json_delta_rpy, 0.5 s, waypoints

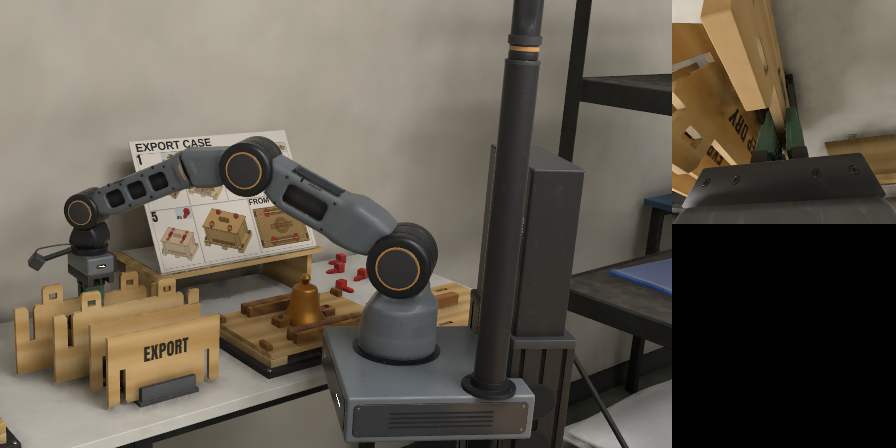R 619 -219 124, 0 -1 -100, 51 -86 0, 9. Base. Camera 404 1455 748, -15 -95 -26, -99 14 5

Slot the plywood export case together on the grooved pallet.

{"arm": {"position": {"x": -0.8, "y": -0.8, "z": 22.6}, "grip": 0.00}, "base": {"forward": 0.2, "left": 0.0, "turn_left": 0.0}}
